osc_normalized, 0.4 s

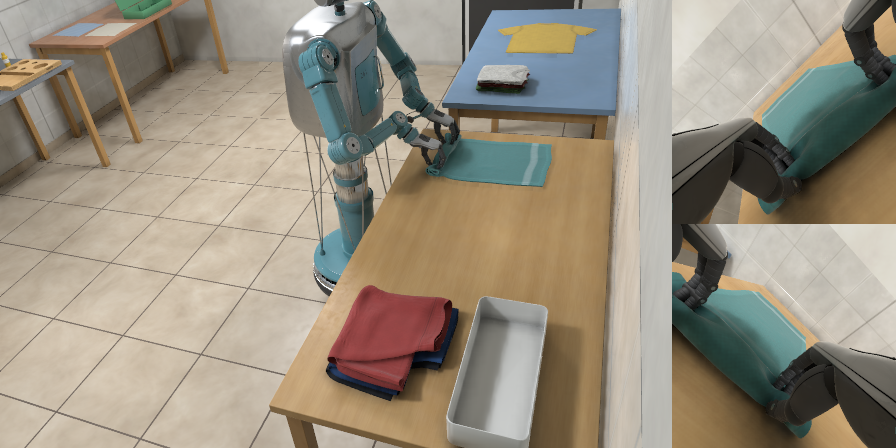R 398 -83 821, 20 0 -98, 98 1 20, 15, tips 15 28 125, 21 59 126, 4 58 125. L 401 101 820, 20 0 -98, -98 0 -20, 15, tips 15 -28 125, 21 -59 125, 4 -58 125. Base. Camera 933 -1927 1971, -39 71 -58, 91 39 -13

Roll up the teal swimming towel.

[0.004, 0.000, -0.005, -0.002, -0.016, 0.000, 1.00, 0.004, -0.006, 0.000, 0.000, -0.012, -0.007, 0.005, 0.002, -0.003, 0.000, 0.002, -0.003, 0.002, -0.017, -0.001, 1.00, 0.000, 0.000, 0.000, -0.003, 0.033, 0.005, 0.006, -0.009, 0.004, 0.000, 0.000, 0.000]
